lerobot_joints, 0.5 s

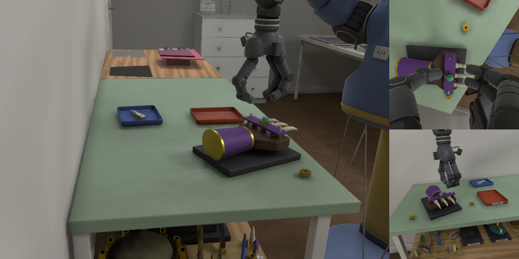R joints 127 18 -116 106 -67 30 -4, 706 -4 953, -1 -1 -100, -100 0 1, 46, tips 0 -36 161, 15 33 160, -15 33 161. Torso joints 512. Camera 1366 750 1225, -49 -80 -34, -86 51 3
{"j1.pos": 126.8, "j2.pos": 18.2, "j3.pos": -116.5, "j4.pos": 106.4, "j5.pos": -67.5, "j6.pos": 29.7, "j7.pos": -4.4, "grip.pos": 30, "thumb_x.pos": 0.0, "thumb_y.pos": -36.0, "thumb_z.pos": 161.1, "index_x.pos": 15.2, "index_y.pos": 32.5, "index_z.pos": 160.4, "middle_x.pos": -15.2, "middle_y.pos": 33.0, "middle_z.pos": 160.6, "t1.pos": 511.7}

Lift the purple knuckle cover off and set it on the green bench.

{"j1.pos": 124.6, "j2.pos": 14.2, "j3.pos": -115.5, "j4.pos": 103.0, "j5.pos": -66.8, "j6.pos": 28.9, "j7.pos": -2.9, "grip.pos": 28, "thumb_x.pos": 0.0, "thumb_y.pos": -33.2, "thumb_z.pos": 158.7, "index_x.pos": 15.2, "index_y.pos": 31.4, "index_z.pos": 160.3, "middle_x.pos": -15.2, "middle_y.pos": 31.7, "middle_z.pos": 160.4, "t1.pos": 511.4}
